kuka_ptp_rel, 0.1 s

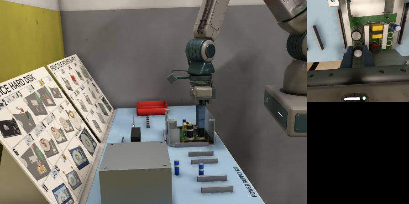R joints -10 32 18 126 -23 25 37, 418 174 74, 0 0 -100, 18 -98 0, 20. Torso joints 547. Base. Camera 422 1097 369, 15 -96 -24, -99 -14 -3

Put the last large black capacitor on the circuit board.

PTP_REL {A1 0.39, A2 0.62, A3 0.44, A4 0.03, A5 -1.38, A6 -0.38, A7 1.25}
GRIP(0.4)
